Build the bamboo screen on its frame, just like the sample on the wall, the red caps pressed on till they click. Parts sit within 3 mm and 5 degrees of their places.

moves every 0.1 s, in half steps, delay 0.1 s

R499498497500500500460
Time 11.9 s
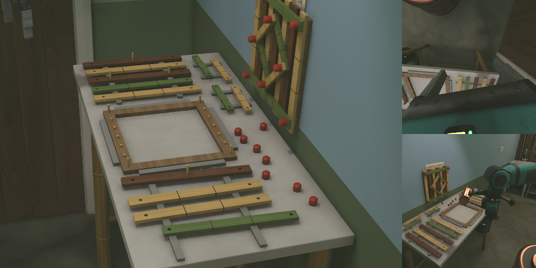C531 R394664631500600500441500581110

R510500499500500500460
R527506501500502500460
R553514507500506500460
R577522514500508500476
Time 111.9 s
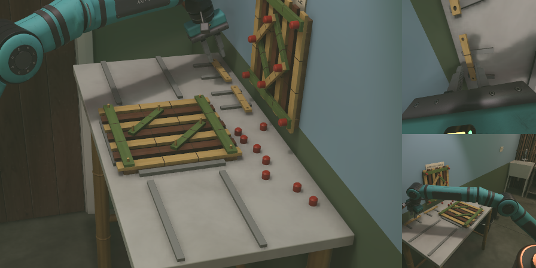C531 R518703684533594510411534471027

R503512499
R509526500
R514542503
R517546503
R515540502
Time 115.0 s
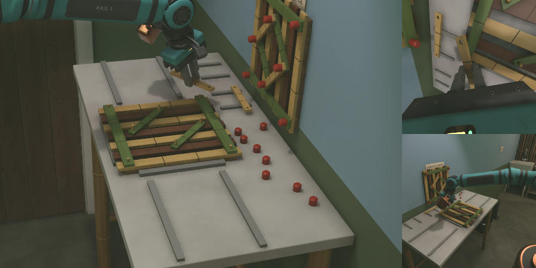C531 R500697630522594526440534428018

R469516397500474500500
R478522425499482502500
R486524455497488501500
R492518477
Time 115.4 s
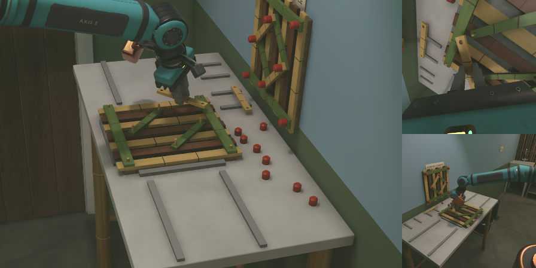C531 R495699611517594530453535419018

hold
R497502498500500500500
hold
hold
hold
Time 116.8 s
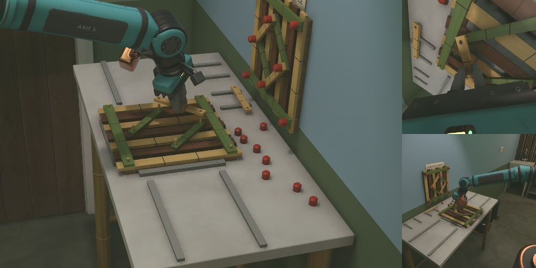C531 R494702609516594530455534417018

R500518500
R500524500
R500522500
R498516499
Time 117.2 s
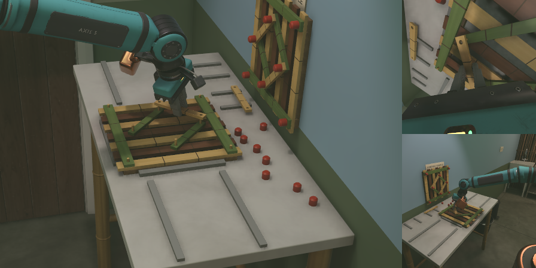C531 R494705609516594530455534418018

R498512499
R498508499
R498508499
hold
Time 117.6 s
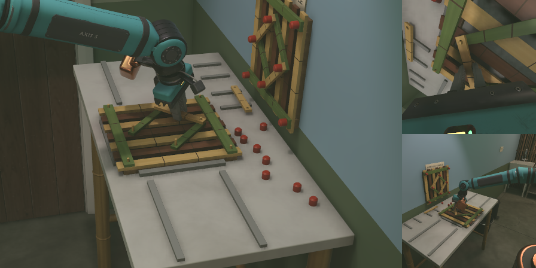C531 R494708609516594530455534417018

R497502501
R497500501499500502500
hold
hold
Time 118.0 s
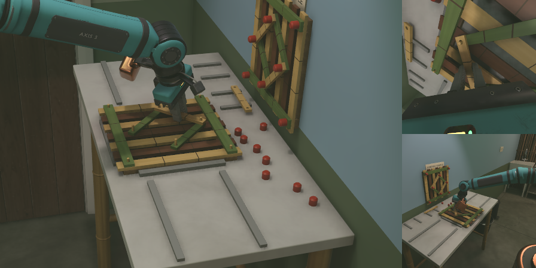C531 R494708609517594530455534417018

R497500501500500500510
R497500501502500501505
hold
hold
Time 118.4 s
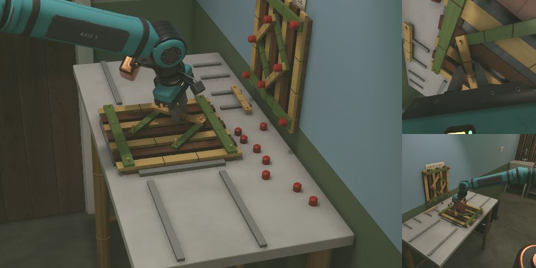C531 R494708609516594530455534417023

R498496499500500500500
R497482494
R493464492500502500500
R500442500500510500500
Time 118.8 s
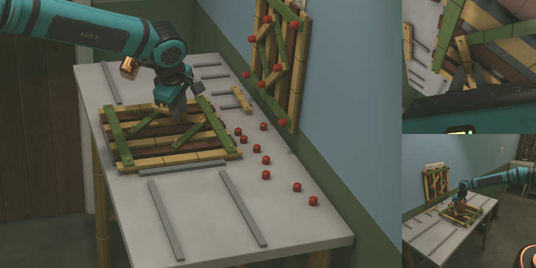C531 R494708609516594530455534417023

R508434518501520498500
R521448551501530498500
R530468577501538498500
R539486589503542499500
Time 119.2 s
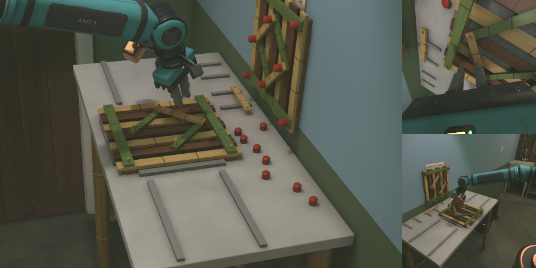C531 R496698613520594528445534424023

R546494588504542498500
R553496581502542497500
R556498576502542497500
R561498571502542497500
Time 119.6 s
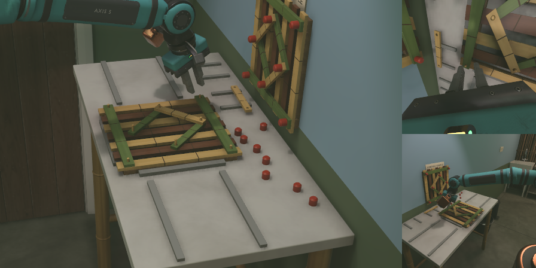C531 R505697628527594522428535440023

R566500570503542495500
R572504568503542495500
R576510564502542497500
R571516557502536497500
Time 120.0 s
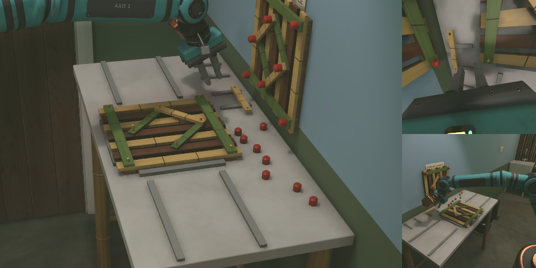C531 R517698640534593516416537461023

R561520546502530497500
R544520532502520497500
R528516516501512498500
R513508505
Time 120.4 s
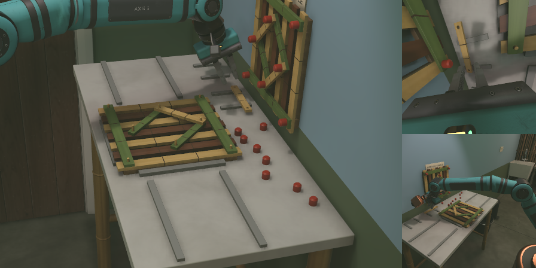C531 R527702647537592510411538476023

R504502500
hold
hold
R504512500
R511526501
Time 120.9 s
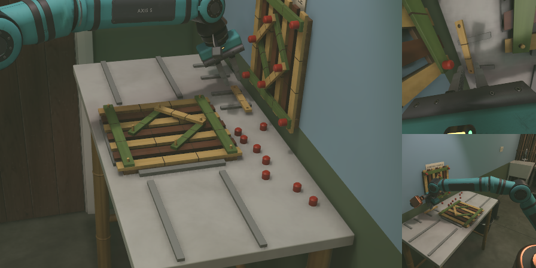C531 R528703648537592510411538477023

R517542503499502497500
R520546505
R516542504
R512532502500500500500
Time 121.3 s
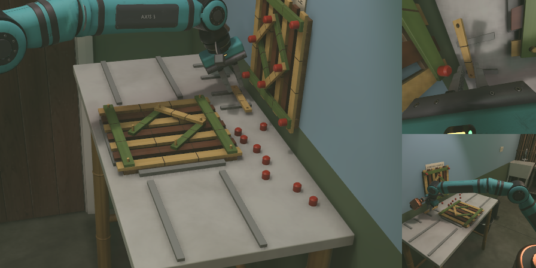C531 R531709648538592509411539478023

R506518501
R503506499
hold
hold
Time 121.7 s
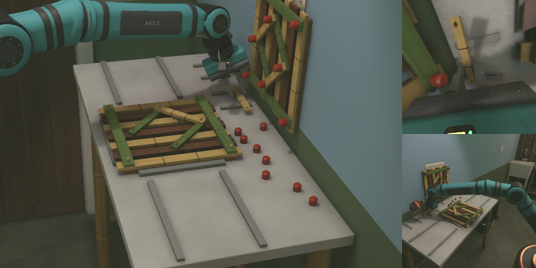C531 R532713649538592509411539478023

R500500500500500500477
hold
R498500499
hold
R497492498
R490476497
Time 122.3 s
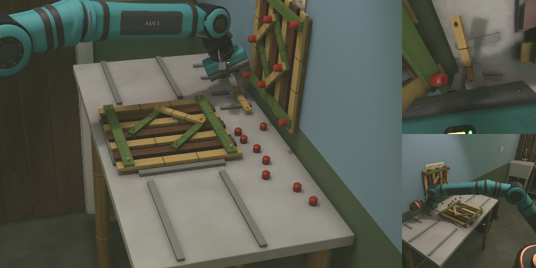C531 R532713649538592509411539478018

R481452494500498500500
R468424491
R456416477500492500500
R438422456500482500500
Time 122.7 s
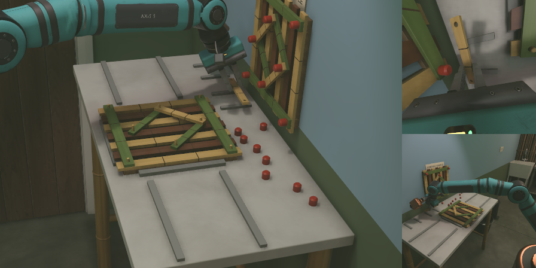C531 R529705648538592510411539477018

R426444432500474500500
R419466415502470501500
R417484407502468501500
R417494402499464502500
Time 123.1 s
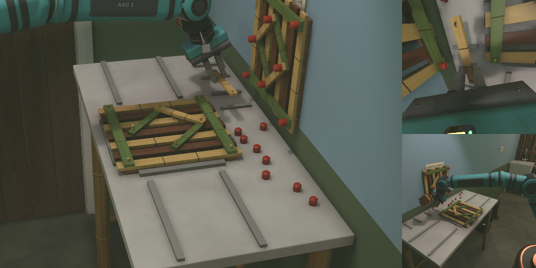C531 R517696637536592515415539464018

R418496401499462502500
R418496401499462502500
R417498402499462502500
R416498402499462502500
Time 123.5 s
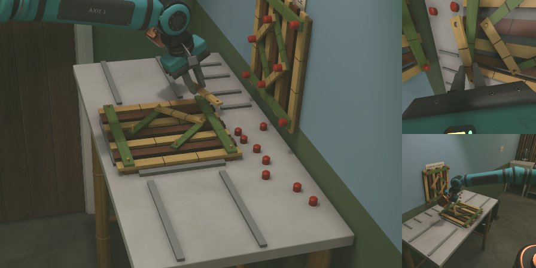C531 R503696620532592523426539446018

R416498402499462502500
R417498400499464502500
R417500402499464502500
R418502401500466500500
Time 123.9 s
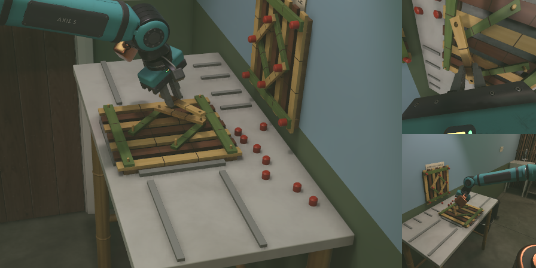C531 R489696604526592530440539430018

R424508411500470500500
R436516422499476502500
R453524446499484502500
R472526468499490502500
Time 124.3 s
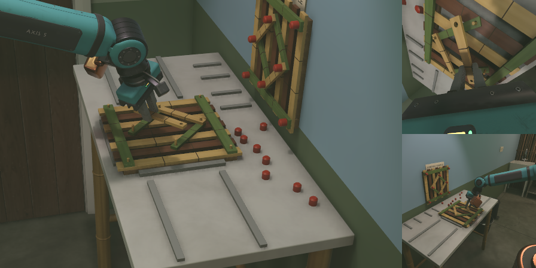C531 R476698589520592534453539421018

R486520485
hold
R497502498498498499500
hold
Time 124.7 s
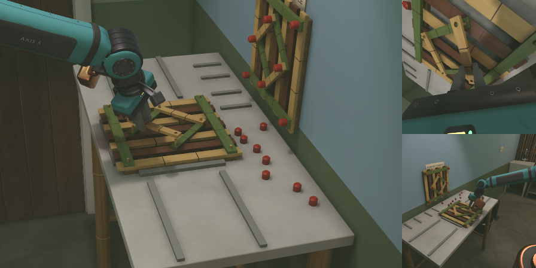C531 R474702586519592534455539419018

hold
R498498499500500500500
R500502500
R500512500499500502500
R500520500
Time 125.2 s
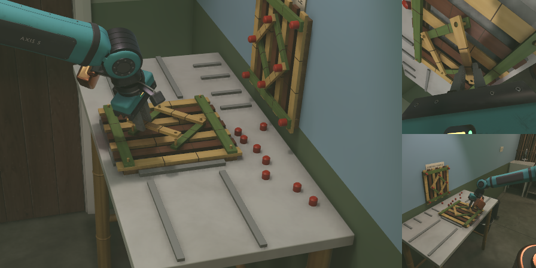C531 R474702586519592534456539419018

R500524500
R498518499
R498510499
R498508499
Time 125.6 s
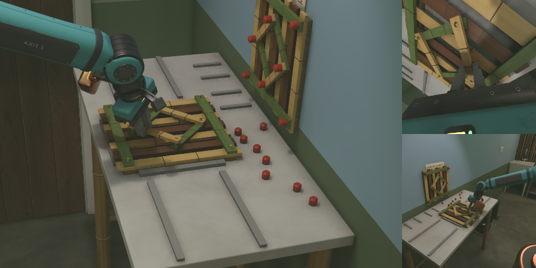C531 R474706586518593533456538419018

R498508499
R498508499
R498504499
hold
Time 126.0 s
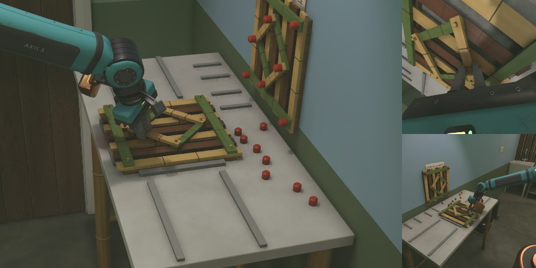C531 R474708586518593533456538419018

hold
R497500501500500500510
R497500501500500500508
hold
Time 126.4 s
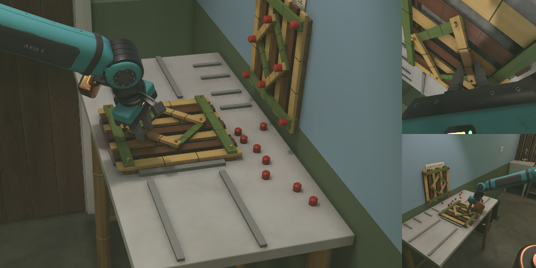C531 R474708586518592533456538419028

hold
R498490496
R494474490
R502454488497500501500
R520436489496500502500
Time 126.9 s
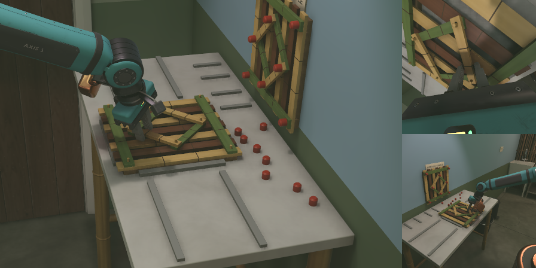C531 R474707585518593533456538419026

R555442501493500505500
R591460515490500506500
R615482528487500506500
R627494535484500507500
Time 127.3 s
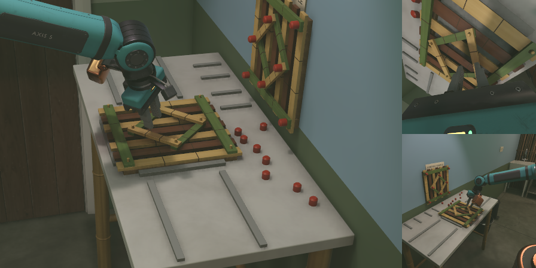C531 R481698585516594530455534417026

R628498538484500507500
R628498538485500505500
R628500538485500505500
R628504538487500506500
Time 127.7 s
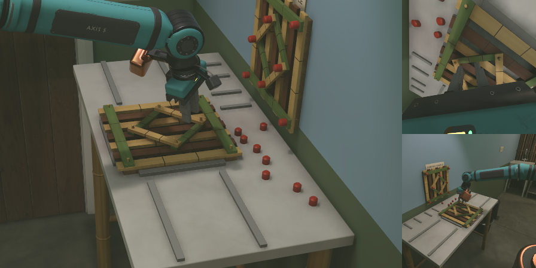C531 R504697591511597522454524415026

R617510537488500505500
R599518533491500504500
R569520525492500502500
R541520517
